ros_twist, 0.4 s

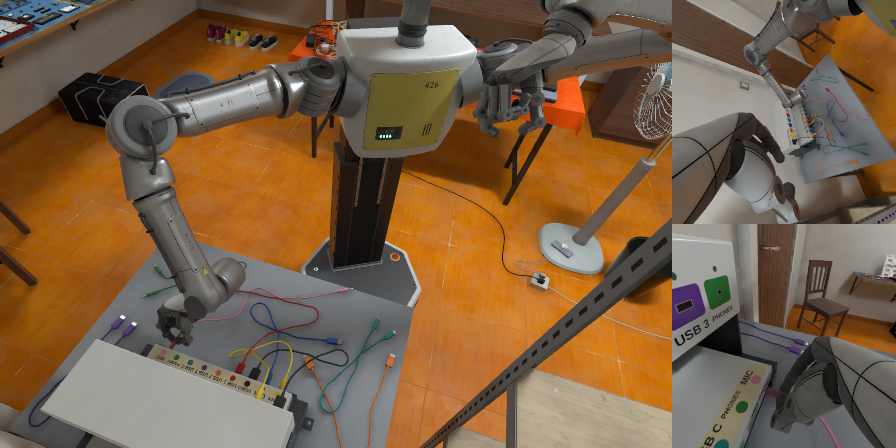R 450 -628 53, 40 -21 -89, -54 -84 -4, 0, tips 18 42 121, 19 60 123, 7 48 68, -11 46 61. L 442 32 567, 51 0 -86, 13 99 8, 16, tips 16 -28 122, 18 -74 123, 7 -47 80, -11 -44 71. Base. Camera 879 -369 923, -63 17 -76, 21 98 4

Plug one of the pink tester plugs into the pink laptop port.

right_twist: {linear: {x: 0.010, y: -0.004, z: 0.000}, angular: {x: 0.00, y: 0.00, z: 0.00}}
right_gripper: {position: 0.000}
right_thumb: {thumb_x: 0.000, thumb_y: 0.000, thumb_z: 0.000}
right_index: {index_x: 0.000, index_y: 0.000, index_z: 0.000}
right_middle: {middle_x: 0.000, middle_y: 0.000, middle_z: 0.000}
right_ring: {ring_x: 0.000, ring_y: 0.000, ring_z: 0.000}
left_twist: {linear: {x: -0.001, y: 0.001, z: 0.000}, angular: {x: 0.00, y: 0.00, z: 0.00}}
left_gripper: {position: 0.016}
left_thumb: {thumb_x: 0.000, thumb_y: 0.000, thumb_z: 0.000}
left_index: {index_x: 0.000, index_y: 0.000, index_z: 0.000}
left_middle: {middle_x: 0.000, middle_y: 0.000, middle_z: 0.000}
left_ring: {ring_x: 0.000, ring_y: 0.000, ring_z: 0.000}
cmd_vel: {linear: {x: 0.000, y: 0.000}, angular: {z: 0.000}}
